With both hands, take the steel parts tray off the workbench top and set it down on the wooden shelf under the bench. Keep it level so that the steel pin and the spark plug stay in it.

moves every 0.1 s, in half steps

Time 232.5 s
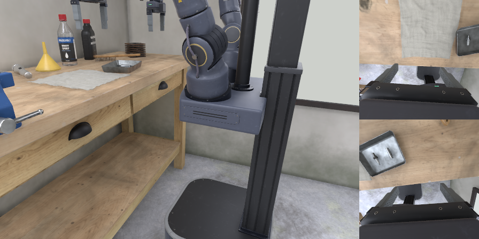C522 R470512574500600500540500592110e547441564 L424507472500600500540500592110e487440425

R503498499 L503498499
R503504499 L503504499
R503516499e497518501 L503516499e497518501
R502532501e497536501 L501532498e497536501
R500544500e497544501 L500544500e497544501
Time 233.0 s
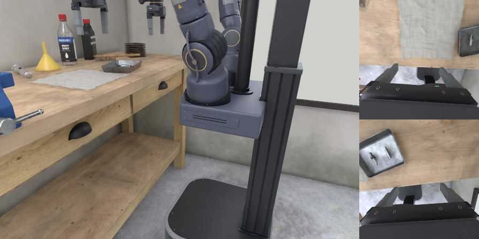C522 R470517575500600500540500592110e547444565 L424513472500600500540500592110e487443425

R501550498e497544501 L502550501e497544501
R503544499e498542499 L503544499e499542502
R503544499e500542500 L503542497e500542500
R503540499e500542500 L503540499e500542500
R502538501e500540500 L502538501e499540502
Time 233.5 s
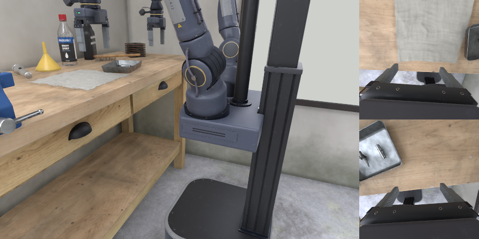C522 R470530574500600500540500592110e546456565 L424525472500600500540500592110e487455425

R502530501e500540500 L502530501e499540502
R501516498e500530500 L503516499e500530500
hold
L501498498
hold
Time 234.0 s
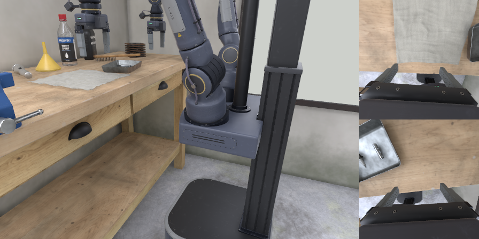C522 R470533574500600500540500592110e547462564 L424528472500600500540500592110e487461425

hold
R498498499499500502460 L505500510501498503460
R492496499499498504460 L509500522503498503460
R479496499500496506460 L515498541504496506460
R469496498499496510500 L520500560506494508460
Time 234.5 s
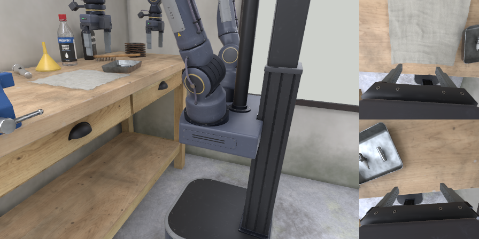C522 R466533574497600499538502592106e546462565 L426529478497600502537499593081e487461426

R461494495499494515500 L524502576509492511460
R455494495498492518460 L526504585511490512460
R451496494497490520460 L524506589513488513468
R449500495497490520460 L524510591516486516500
R449502493496490524473 L520512588517484519500
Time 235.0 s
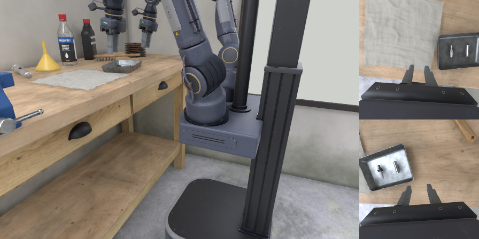C522 R453532573480598496529510595034e542463566 L432531502483598512527493596027e487460432

R450506491497488527500 L515516584516484520500
R456514493497488527500 L506520568516484520500
R460518493497488527500 L500522555517484519500
R468518493497490522500 L498520537516486516500
R479514495498492518500 L495516520512490515500
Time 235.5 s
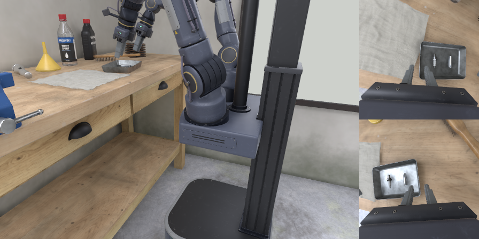C522 R442537571459591490516518597028e542465568 L433536518464591521516483597027e488459439

R489512496498494512500 L495512509509494510500
R495506496499496508500 L497508503506496506500
R499502497 L498504499
hold
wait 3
R503498497
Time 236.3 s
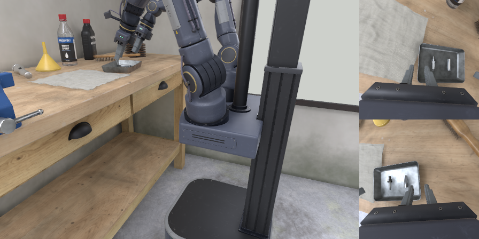C522 R441538571455589488513520597028e542465569 L432538519460589524514480597027e489459439

L501498496
hold
L503498499
hold
hold
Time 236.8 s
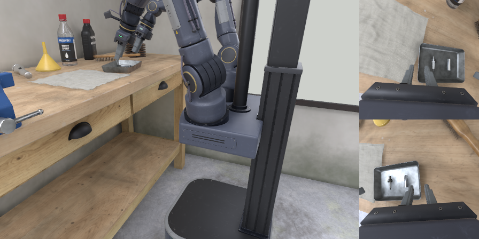C522 R441538571455589488513520597028e542465569 L432538519460589524514480597027e489459439

R499504497 L498506499
R492514497 L495514502500498500500
R487530495 L489528507
R482540496 L485540512
R482538496 L484540509
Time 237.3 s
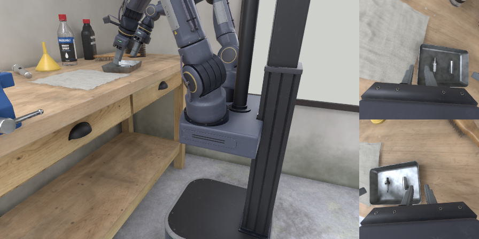C522 R438544570455589488513520597028e538467571 L429544521460589523513481597027e486460443

R485532495 L487532508
R487526494 L490524505
R489522494 L490520503
R495514496 L493516502
R497508497 L497508501
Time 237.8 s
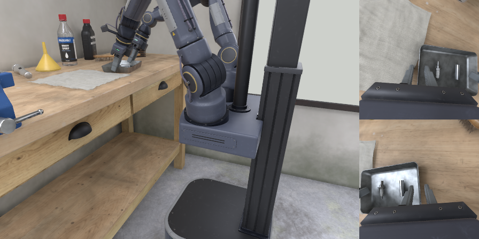C522 R434551569455589488513520597028e533469572 L426551522460589523513481597027e483462448

L500502500
R501500498
R502498501500500500472 L501500498500500500472
hold
R501498498
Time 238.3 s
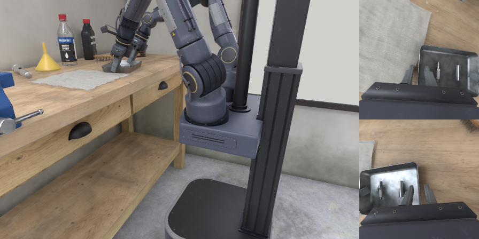C522 R434552569455589488513520597027e533469572 L426552522460589523513481597027e482462448

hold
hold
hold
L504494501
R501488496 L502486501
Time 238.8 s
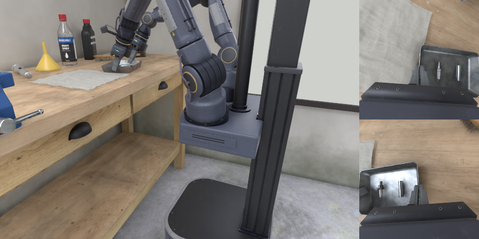C522 R434552569455589488513520597002e533469572 L426552522460589523513481597002e483462448

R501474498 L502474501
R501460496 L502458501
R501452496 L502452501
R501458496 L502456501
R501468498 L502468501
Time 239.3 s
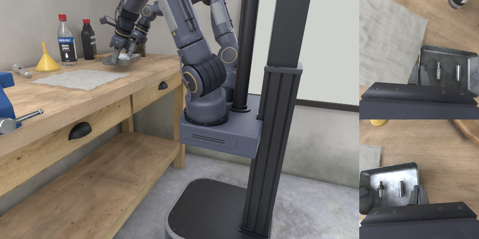C522 R434542569455589488513519597004e535467570 L426542522460589523513481597004e484461445

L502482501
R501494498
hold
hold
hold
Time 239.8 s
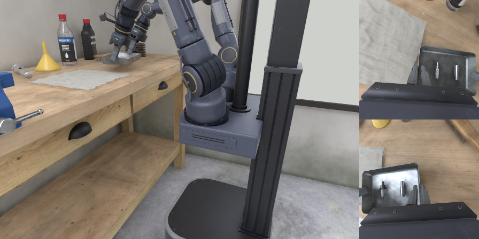C522 R434541569455589488513519597008e535467570 L426540522460589523513481597008e485461444

hold
hold
R501506492 L503506503
R501516492 L503516503
R501526492498500499500 L503526503
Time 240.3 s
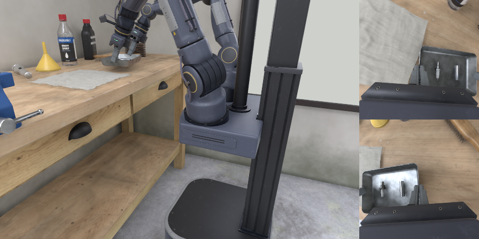C522 R434542570455589489513519597002e535467570 L426543522460589523513481597002e485461445

R502530494 L502528505
R502526494 L502526505
R501518492 L503518503
R501512492 L504510501
R501506492500500500516 L503506503502500501516
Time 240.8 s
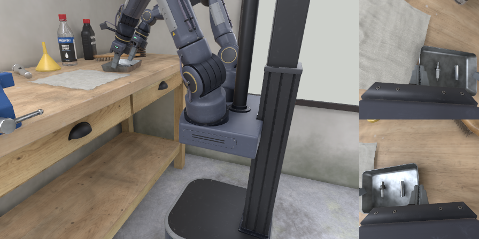C522 R434549570456589489514519597002e533469571 L426549522460589523513481597002e483462447

hold
hold
hold
hold
hold
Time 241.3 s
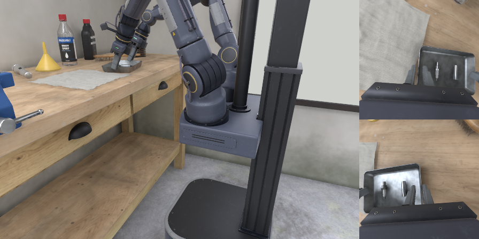C522 R434549569455589489514519597018e533469571 L426549523460589523513480597018e483462447

hold
hold
hold
R502504501 L503504499
R502510501 L502510501
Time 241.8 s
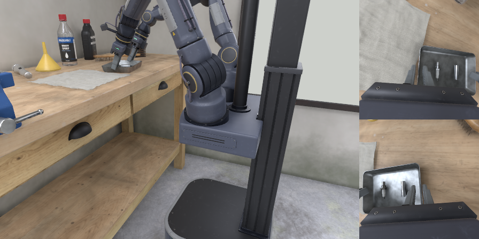C522 R434550569456589489514519597018e533469571 L426550523460589523513480597018e483462447

R502512501 L501512503
R502508501 L502508501
hold
L503500499
R503498499500500500482 L501500498500500500482
hold
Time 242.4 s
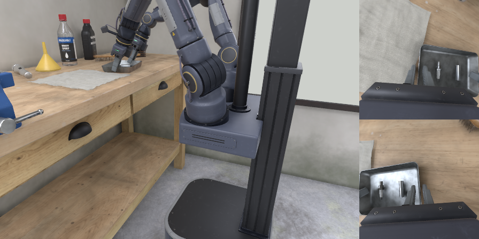C522 R434552570456589489514519597018e532469572 L426552523460589523513480597018e483462448

hold
R501498498
L502498501
hold
R501496496 L502496501
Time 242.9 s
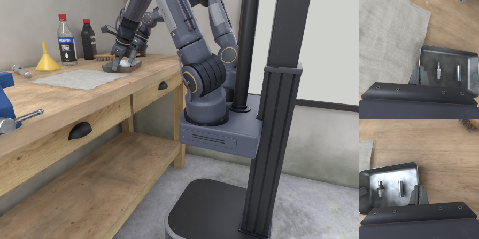C522 R434552570456589489514519597002e532469572 L426552523460589523513481597002e483463449

R501486496 L502486501
R501474496 L502474501
R501460496 L502460501
R501454496 L502452501
R501458496 L502456501
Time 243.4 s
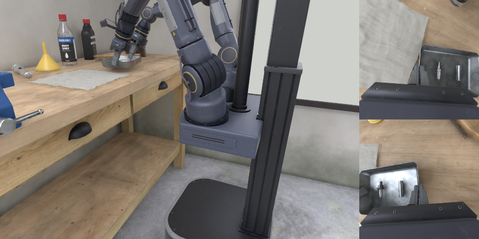C522 R434545570456589488514519597002e535468571 L426545523460589523513481597002e484462446

R501468498 L504466501
R499482497 L502480501
hold
R501498496
hold
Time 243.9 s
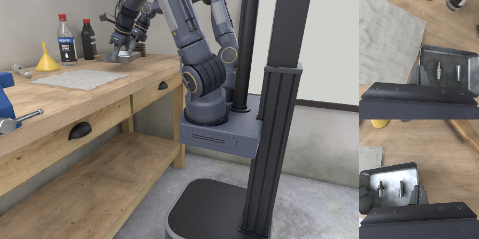C522 R434540570456589488513519597002e535467570 L426541523460589523513481597002e485461445

L504496501
R507498498 L508496501
R516498497 L515496501
R530498498499504502500 L525496500500504500500
R546498497500508500500 L535496502500506500500
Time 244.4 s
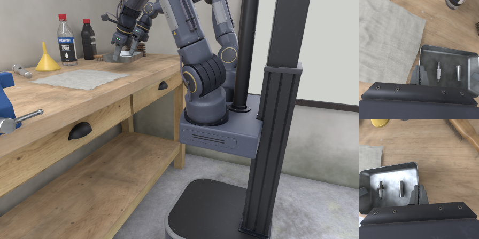C522 R437540570455589489515520597002e539466569 L428540523460589523514481597002e486461444

R562496498500510500500 L550496502502508501500
R575496496500510500500 L560496504502510501500
R594496497500512500500 L576496505500512500500
R605496496500514500500 L585496504500512500500
R609496496500512500500 L592496504500512500500
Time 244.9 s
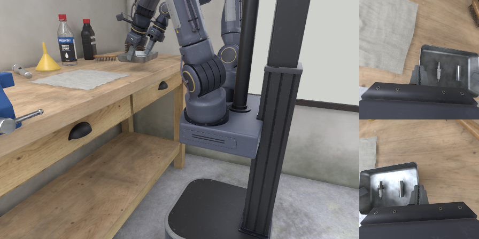C522 R459540570454589493524520595002e559460563 L445540524462589527524481595002e492458439

R611496496500510500500 L598496504501510498500
R611496496501508498500 L600496505501508498500
R611496496501508498500 L601496503501508498500
R609498496500508500500 L601496503500508500500
R607498497500506500500 L601496503500506500500
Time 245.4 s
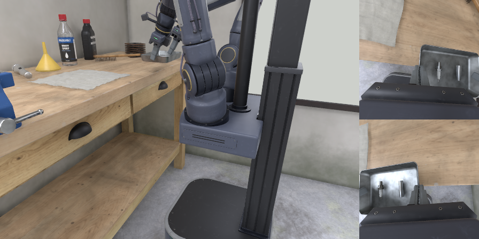C522 R489539570454589497532520593002e586460548 L472539525465589530532481593002e499456436

R598498498500504500500 L594498503
R584496497501504498500 L579498504501504498500
R567498496 L563498503
R553498495500502500500 L552498501
R535498497500502500500 L535498502
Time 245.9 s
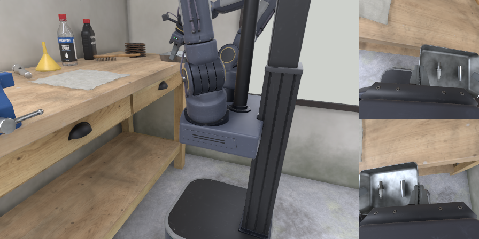C522 R510539570454589499534520592002e603466533 L491539525466589531534481592002e503455436

R520498498 L520498503
R510498497 L509498503
L504498501500500500500
hold
hold
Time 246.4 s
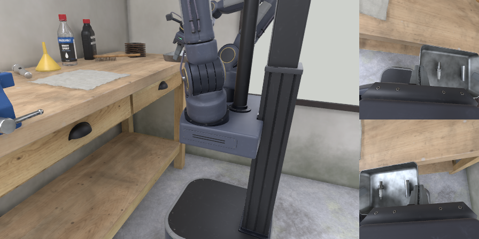C522 R513539570454589499535519592002e605467531 L494539525466589531535481592002e503455436

R499500497
R499502497 L501502503
R499508497e495506496 L501508503e495510502
R499514497e496516494 L501514503e494520500
R499522497e499526497 L499520502e497528501
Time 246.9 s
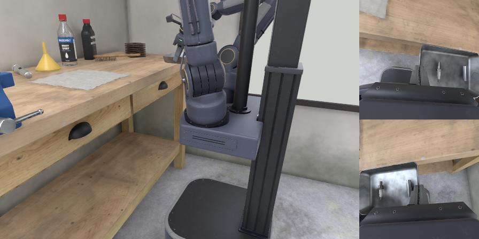C522 R513541570454589499535519592002e604469531 L494541526466589531534481592002e503457437

R499526497e500530500 L499526502e500530500
R499534497e500536500 L501534503e500536500
R499540497e500540500 L499540502e499540502
R499546497e497542501 L499546502e499542504
R499550497e497538503 L499548502e498540506
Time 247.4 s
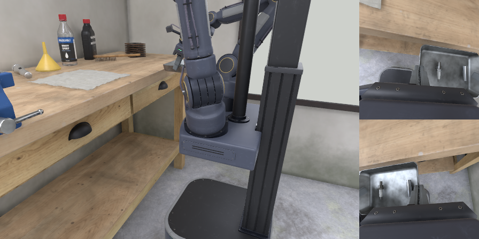C522 R513551570454589499535519592002e604479531 L494552526466589531535481592002e503467437

R499546496e497540501 L502546501e499540504
R499540496e500540500 L502540501e499540502
R499538496e500540500 L502538501e500540500
R499538497e498540499 L499538502e499540502
R499538497e498540499 L499538502e499540502
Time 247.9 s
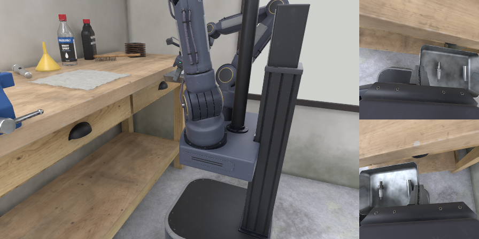C522 R513564570454589499535519592002e604490531 L494564526466589531535481592002e503478437

R499538497e500542500 L499538502e500542500
R499540497e500542500 L501538503e500542500
R499540497e499540502 L501538503e499540502
R499540497e500540500 L501540503e499540502
R499540496e500540500 L502540501e500542500
